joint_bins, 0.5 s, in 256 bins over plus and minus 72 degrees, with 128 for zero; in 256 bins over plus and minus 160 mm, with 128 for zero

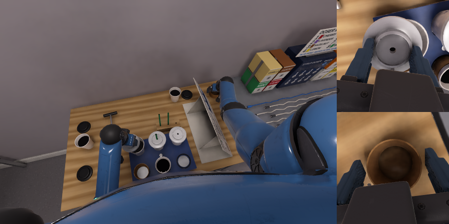R joints 29 38 33 6 -46 -15, 650 -506 40, 41 -14 -90, -30 -96 1, 94. L joints -19 -12 130 1 -106 -3, 369 115 173, 19 -8 -98, -37 -93 0, 56. Torso joints 775. Base. Head -14 60. Camera 95 -17 884, 48 -12 -87, -25 -97 0

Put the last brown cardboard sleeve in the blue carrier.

128 128 127 128 128 128 200 120 126 124 126 133 136 141 128 128 128 128 128 128
